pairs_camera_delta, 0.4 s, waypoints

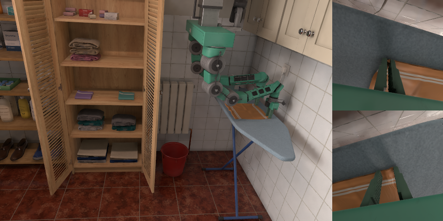R 773 51 1859, -6 90 44, 10 45 -89, 30. L 748 -42 2048, -6 90 44, 10 45 -89, 6. Base. Camera 1705, 6 -89 -44

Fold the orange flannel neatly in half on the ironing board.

R: position x=-1 y=+2 z=+9 grip=-17 | L: position x=+0 y=+0 z=+1 rotation rx=+0.1 ry=+0.0 rz=+0.1 grip=-1 | base forward=+0 left=+0 turn_left=+0.0
